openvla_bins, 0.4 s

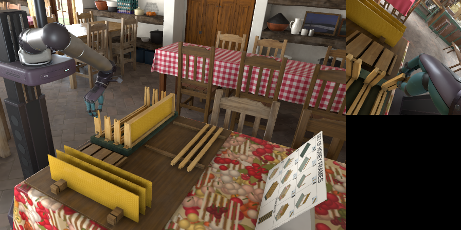R -373 -4 1298, -4 91 42, -53 33 -78, 5, tips 16 35 124, 25 54 126, 7 56 125, -10 43 56, -22 42 51. Base. Camera 1526, 5 -89 -45

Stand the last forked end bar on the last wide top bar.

127 132 131 125 125 125 0 128 128 128 128 128 128 128 128 128 128 128 128 128 128 128 128 128 128
